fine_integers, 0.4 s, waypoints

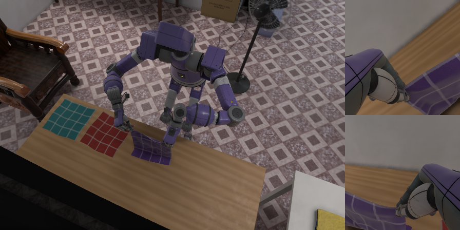R 527 -111 1003, 3 64 -76, 99 9 12, 0, tips 14 41 125, 17 52 126, 6 45 62, -10 44 55. L 522 126 1003, 9 4 -100, -100 2 -9, 0, tips 14 -40 126, 17 -51 125, 7 -45 63, -10 -44 56. Base. Camera 995 343 2184, -48 -20 -86, -41 91 1
52677,-11069,100338,-17165,-19631,-7458,0,1384,4074,12531,1664,5164,12568,645,4517,6241,-987,4367,5519,52223,12610,100303,-21310,21782,-465,0,1371,-4007,12558,1689,-5057,12535,650,-4521,6258,-1014,-4358,5558,0,0,0

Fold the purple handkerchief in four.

56392,-11231,104236,-17226,-19705,-7683,0,1601,5695,11955,1879,3670,12028,648,4436,6307,-986,4374,5518,56083,12561,104241,-21296,21740,-683,40,1620,-5684,11950,1949,-3636,12000,653,-4446,6328,-1013,-4295,5567,2,-19,-1
